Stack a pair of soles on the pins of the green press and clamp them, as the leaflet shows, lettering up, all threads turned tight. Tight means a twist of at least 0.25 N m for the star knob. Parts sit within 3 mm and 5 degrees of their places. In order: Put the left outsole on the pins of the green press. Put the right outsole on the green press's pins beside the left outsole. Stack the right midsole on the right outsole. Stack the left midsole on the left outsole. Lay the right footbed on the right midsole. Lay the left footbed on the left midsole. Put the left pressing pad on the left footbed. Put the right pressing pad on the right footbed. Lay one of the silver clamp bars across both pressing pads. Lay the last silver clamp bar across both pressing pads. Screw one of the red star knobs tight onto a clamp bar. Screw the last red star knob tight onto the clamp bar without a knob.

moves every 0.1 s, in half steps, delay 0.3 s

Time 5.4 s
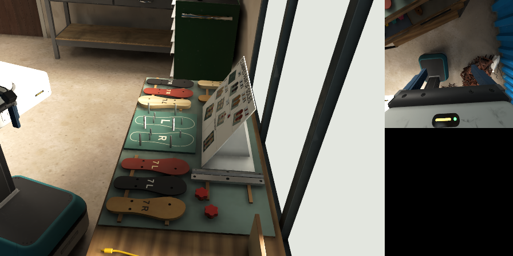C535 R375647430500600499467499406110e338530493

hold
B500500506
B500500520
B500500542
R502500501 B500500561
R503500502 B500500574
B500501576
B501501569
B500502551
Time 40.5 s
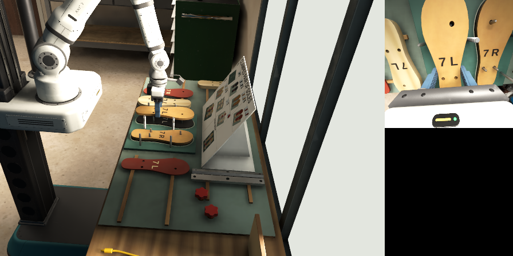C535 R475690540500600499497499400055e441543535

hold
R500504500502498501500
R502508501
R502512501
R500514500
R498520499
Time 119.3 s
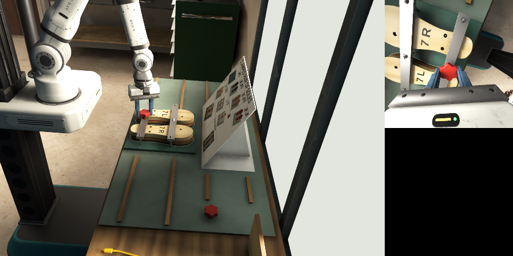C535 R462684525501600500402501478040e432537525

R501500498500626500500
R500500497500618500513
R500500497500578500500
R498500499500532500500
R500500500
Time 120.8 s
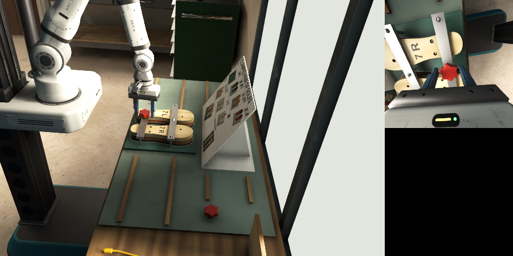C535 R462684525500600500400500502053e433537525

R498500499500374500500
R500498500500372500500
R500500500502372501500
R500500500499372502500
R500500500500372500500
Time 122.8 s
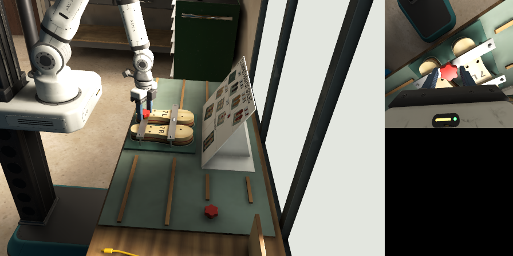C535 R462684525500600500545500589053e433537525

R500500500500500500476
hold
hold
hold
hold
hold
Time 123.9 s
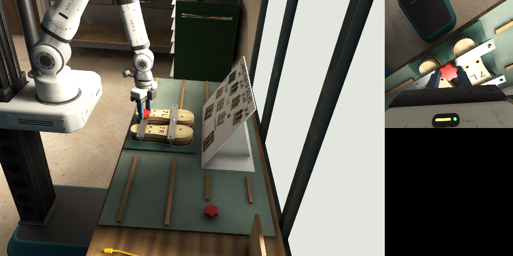C535 R462684525500600500549500587040e432537525

R500500500500628500500
R500500500500628500500
R502500501500628500500
R502500501500628500500
R502500501500626500500
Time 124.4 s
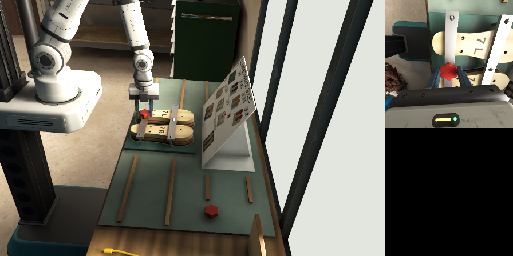C535 R462684525500600500600500499040e433537525

R502500501500626500500
R502500501500628500500
R503500500500628500500
R503500500500628500500
R503500500499628502500
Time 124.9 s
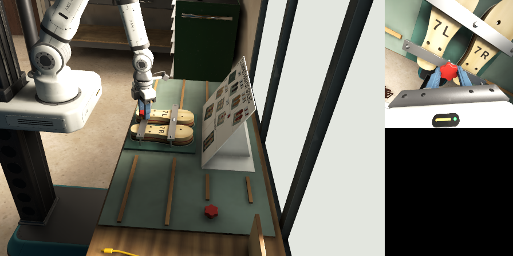C535 R462684525500600500544500410040e433537525

R503500500499628502500
R503500500498628499500
R501500498498628499500
R501500498497628500500
R501500498497628500500
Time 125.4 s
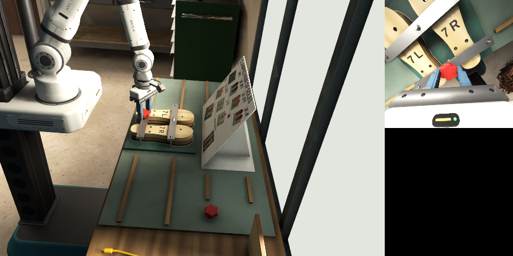C535 R462685525500600500438500422040e433537525

R501500498497628500500
R501500498499626502500
R500500497499626502500
R500500497499628502500
R500500497499620502512
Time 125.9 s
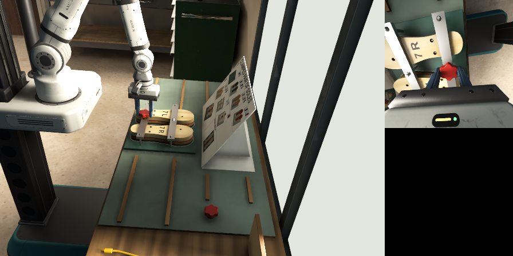C535 R462685525501600500403501522040e433537525

R500500497499578502500
R498500499499532502500
hold
R500500500500492500500
R500500500500450500500
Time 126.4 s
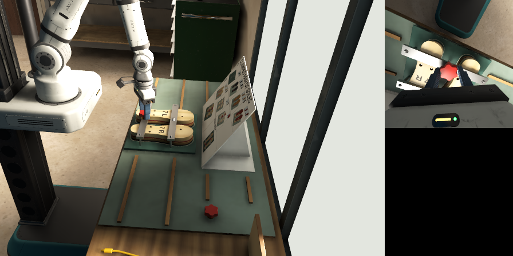C535 R462685525501600500457500590048e433537525

R500500500500404500500
R500500500499378502500
R500500500500374500500
R500500500502372501500
R498498499502372501500
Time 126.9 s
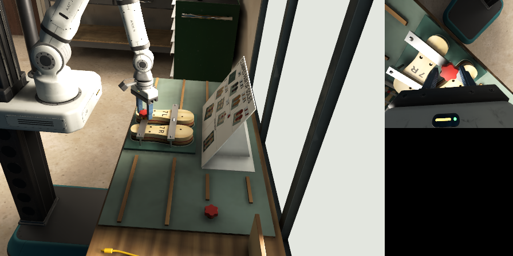C535 R462685525501600500423501564052e433537525

R500498500500372500500
R500500500500372500500
R500500500500372500500
R500500500500374500500
R500500500500374500500
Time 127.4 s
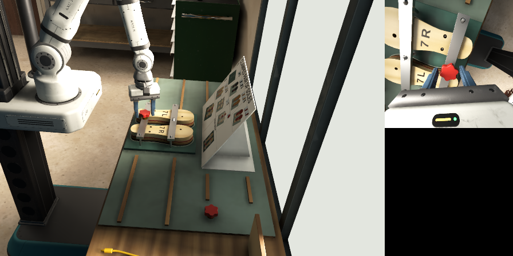C535 R462685525501600500409500459052e433537525

R499500502500372500500
R500500500499372502500
R498500499499372502500
R500500500502372501500
R500500500502374501500
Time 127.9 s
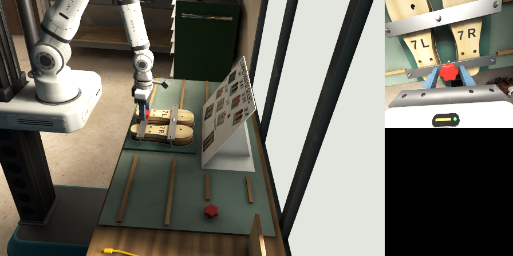C535 R462685525501600500498500400052e433537525

R500498500500374500500
R500498500500372500500
R500500500500372500500
R500500500500372500500
R500500500500372500500
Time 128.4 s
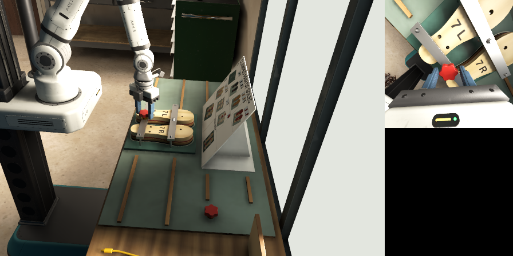C535 R462685525500600500589500454052e433537525

R498500499500372500500
R498500499502372501500
R500500500502382501477
R500500500500422500500
R500500500
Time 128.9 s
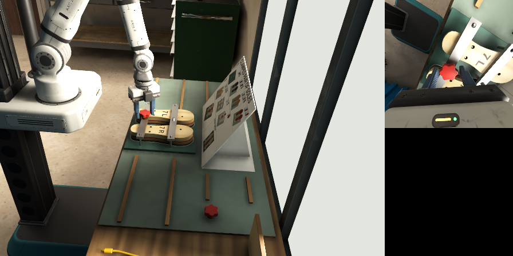C535 R462685525500600499580500560052e433537525

hold
hold
R500498500500500500500
R500498500500508500500
R500500500500548500500
R500500500500594500500
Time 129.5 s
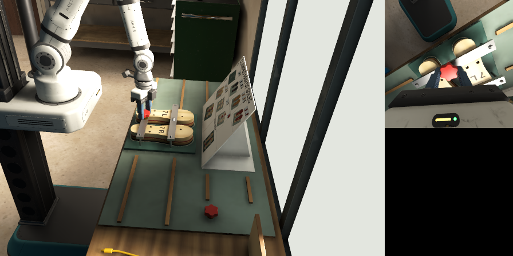C535 R462685525500600500545500589041e433537525

R500500500500620500500
R500500500500626500500
R500500500500626500500
R500500500498626499500
R500500500498626499500
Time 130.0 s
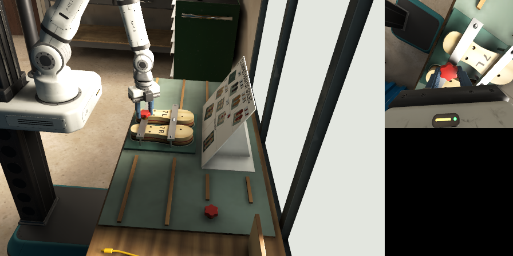C535 R462685525500600500590500544041e433537525

R502500501498626499500
R502500501500626500500
R502500501500624500500
R502500501498624499500
R503500500498626499500
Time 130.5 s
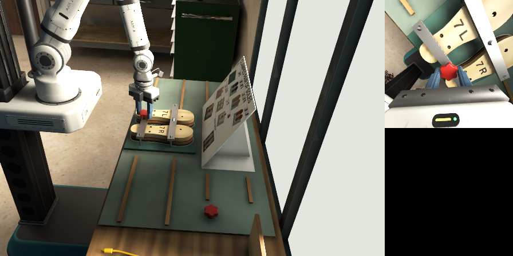C535 R462685525500600500580500439041e433537525

R503500500498626499500
R503500500498626499500
R503500500497626500500
R501500498497626500500
R501500498497624500500
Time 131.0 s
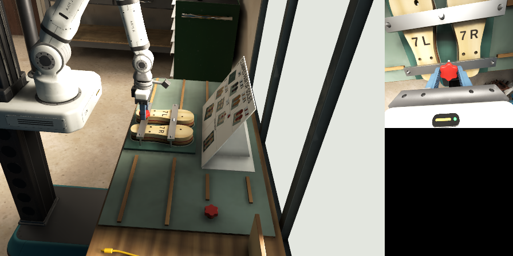C535 R462685525500600500482500402041e433537525

R501500498497624500500
R501500498497626500500
R501500498499626502500
R501500498499626502500
R501500498499626502500
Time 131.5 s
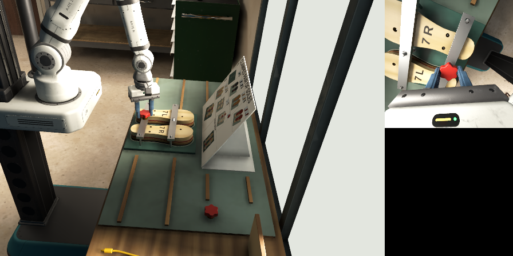C535 R462685525501600500404501471041e433537525

R500500497499626502500
R500500497499618502500
R500500497499578502500
R500498500500536500500
hold
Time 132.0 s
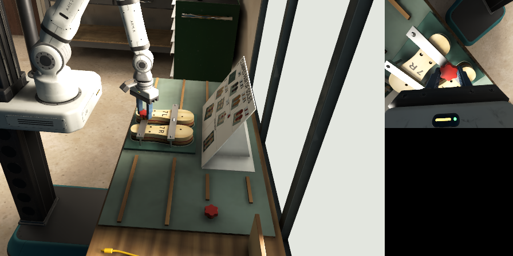C535 R462685525501600500430501572041e433537525

hold
R501498498500504500515
hold
hold
hold
R499500502
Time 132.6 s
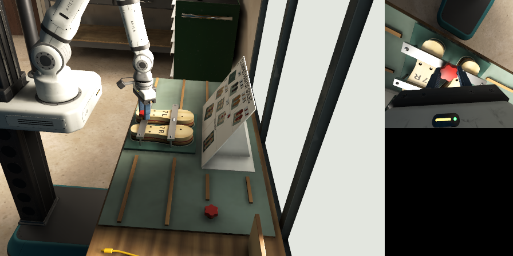C535 R462685525500600500449500586040e433537525

hold
R500496500
R504474495500496500500
R507452488500488500509
R516456472500470500500
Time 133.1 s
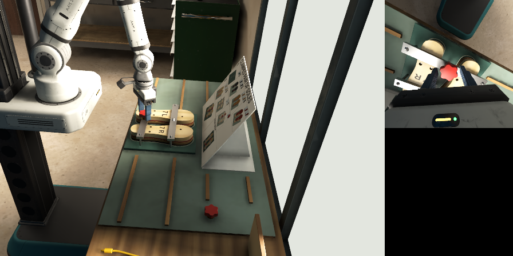C535 R462685525500600500450500587055e433537525

R528474456500452500500
R540492442500430500500
R542498436502412501500
R543502428502404501500
R549504419500402500500
